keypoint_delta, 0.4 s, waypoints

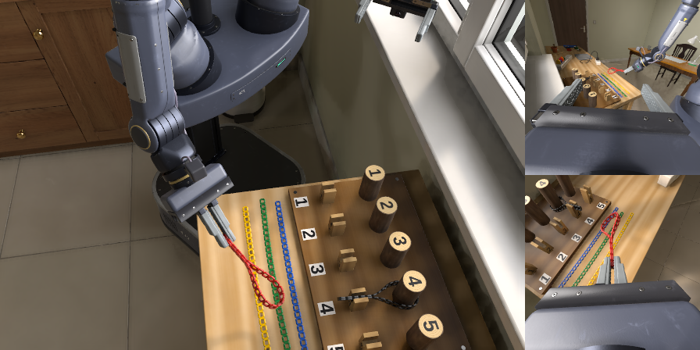R -69 705 362, 47 69 -55, -74 -2 -67, 6. L 240 539 732, -44 11 -89, -90 -3 44, 110. Camera 801, 0 82 58, 100 1 0

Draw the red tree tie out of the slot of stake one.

R483582496487477461473478466 L500500500500500500500500499
